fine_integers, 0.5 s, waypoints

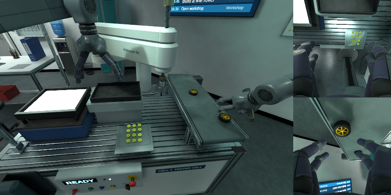R 618 -516 89, 60 -13 -79, 21 98 0, 88, tips 22 -54 176, 22 53 176, -22 53 176, -22 -53 176. L 666 160 281, 0 0 -100, 0 -100 0, 151, tips 22 88 176, 22 -88 176, -22 -88 176, -22 88 176. Camera 137 -8 526, 82 -7 -57, -9 -100 0
61821,-51618,8906,2612,24670,-896,8797,2211,-5408,17607,2211,5309,17574,-2211,5309,17574,-2211,-5310,17575,66634,15959,28055,31415,2,0,15130,2211,8760,17589,2211,-8761,17589,-2211,-8762,17588,-2211,8767,17586

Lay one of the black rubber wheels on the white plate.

63027,-51744,3951,2610,24663,-893,7564,2211,-4633,17609,2211,4402,17573,-2211,4402,17573,-2211,-4401,17574,66663,15949,28043,31415,3,-9,15130,2211,8760,17589,2211,-8761,17589,-2211,-8762,17588,-2211,8767,17586
